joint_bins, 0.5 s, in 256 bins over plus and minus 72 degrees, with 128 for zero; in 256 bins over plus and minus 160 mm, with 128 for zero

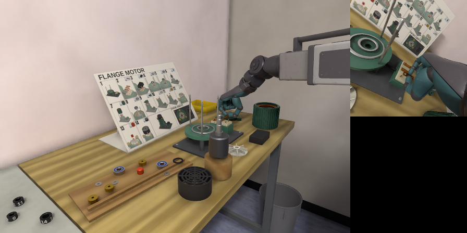R joints 31 82 78 19 -48 -31, 641 -281 892, 2 0 -100, 99 -14 2, 0, tips 17 40 103, 19 60 104, 7 33 73, -8 29 66, -17 31 58. Torso joints 667. Base. Camera 296 501 1194, 58 -74 -33, -80 -60 -4

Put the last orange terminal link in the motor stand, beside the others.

128 127 127 128 129 128 0 128 128 128 128 128 128 128 128 128 128 128 128 128 128 128 128 128 128 128
